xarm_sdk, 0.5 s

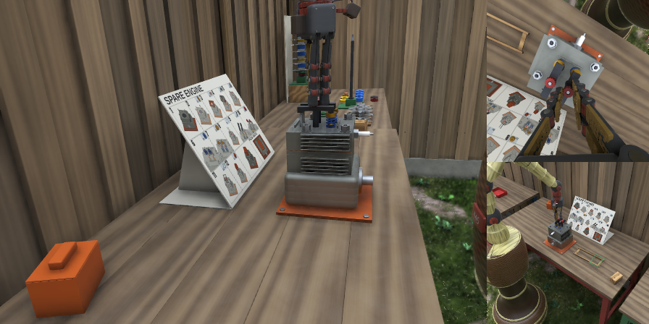R 488 -171 246, 0 0 -100, -50 87 1, 18. Base. Camera 390 629 381, 31 -89 -33, -95 -30 -7
arm.set_servo_cartesian([487.9, -170.8, 246.4, 179.7, 0.0, -150.1])
arm.set_gripper_position(116)
base.move(0.0, 0.0, 0.0)

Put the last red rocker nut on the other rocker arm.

arm.set_servo_cartesian([488.8, -170.1, 245.8, 180.2, -0.1, -212.2])
arm.set_gripper_position(55)
base.move(0.0, 0.1, 0.0)
